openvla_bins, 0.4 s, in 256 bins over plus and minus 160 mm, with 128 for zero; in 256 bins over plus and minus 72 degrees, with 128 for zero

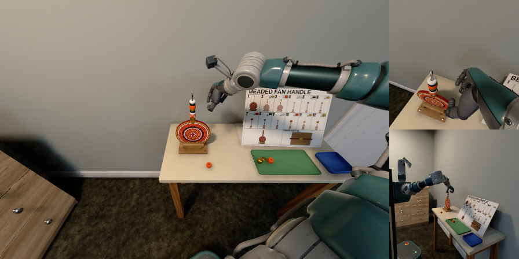R 54 -97 542, -42 67 61, 3 -67 75, 21, tips 17 22 106, 17 72 108, 7 43 74, -10 40 66, -21 39 59. Base. Head -25 42. Camera 554, 0 -74 -67

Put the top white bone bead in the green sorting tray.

86 123 128 128 128 128 56 128 128 128 128 128 128 128 128 128 128 128 128 128 128 128 128 128 128 128 128
